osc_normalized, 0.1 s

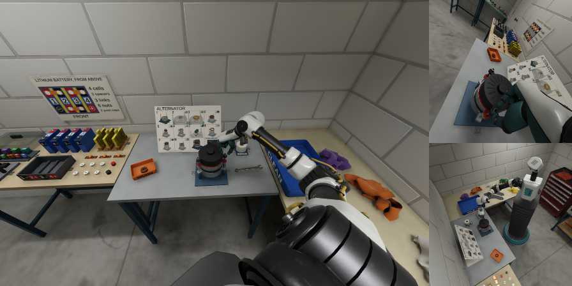R 459 -425 193, 1 0 -100, 82 57 1, 9, tips 15 30 124, 15 63 126, 6 44 74, -10 40 66, -21 39 60. Base. Head -37 41. Camera 58 -57 733, 60 -45 -66, -60 -80 0

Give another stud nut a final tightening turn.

[0.000, 0.000, -0.013, -0.004, 0.004, 0.002, 0.81, 0.000, 0.000, 0.000, 0.000, 0.000, 0.000, 0.000, 0.000, 0.000, 0.000, 0.000, 0.000, 0.000, 0.000, 0.000, 0.000, 0.000, 0.000, 0.000, 0.000]
